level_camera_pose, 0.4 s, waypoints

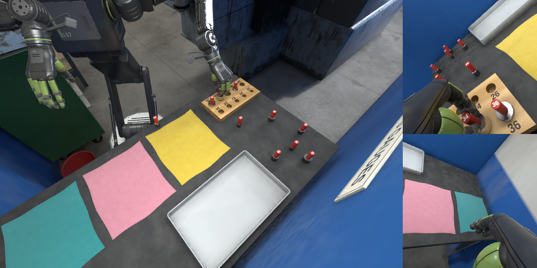R -444 432 463, 0 100 0, 7 0 -100, 96, tips 15 -12 123, 21 106 124, 4 106 125, -13 107 122, -28 104 102. L 79 630 663, 5 100 -3, -64 5 76, 8, tips 15 -32 124, 24 -55 125, 7 -56 126, -10 -43 56, -22 -41 51. Base. Camera 705, -1 83 56, 100 1 0
R389608366500600500507500400096t500500500i500500500m500500500r500500500l500500500 L520657416505600497436505576008t500500500i500500500m500500500r500500500l500500500 B500500500

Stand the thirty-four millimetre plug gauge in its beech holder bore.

L520658416505600497436505576000t501482493i498509496m499510495r500501500
